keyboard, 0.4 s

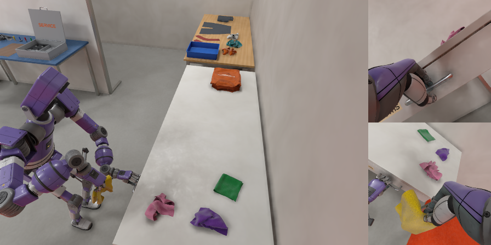R -424 979 622, -25 97 6, 94 26 -23, 0, tips 14 36 125, 21 49 125, 8 52 126, -13 47 122. L -288 1240 800, 69 71 -14, -69 71 13, 16, tips 15 -31 124, 21 -62 126, 4 -61 126, -12 -63 122. Base. Camera 1956, 1 66 75, 100 -2 0

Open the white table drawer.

L> d1 x15 thumb 0 -5 0 index 0 7 0 middle 0 7 0 ring 0 6 0
